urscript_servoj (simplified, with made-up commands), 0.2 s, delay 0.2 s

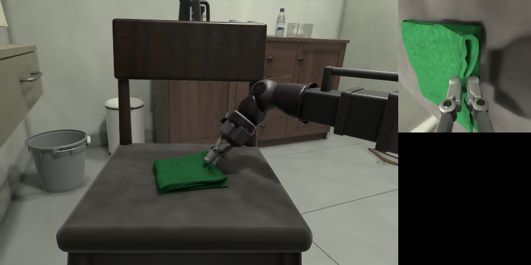R joints -17 50 50 35 -71 25, 631 293 491, 14 61 -78, -18 -76 -63, 4. Torso joints 142. Camera 135 590 755, 84 -44 -32, -46 -89 3
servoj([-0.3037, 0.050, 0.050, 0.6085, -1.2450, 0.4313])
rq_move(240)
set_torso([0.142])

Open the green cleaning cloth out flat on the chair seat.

servoj([-0.3033, 0.050, 0.050, 0.6109, -1.2442, 0.4298])
rq_move(255)
set_torso([0.159])
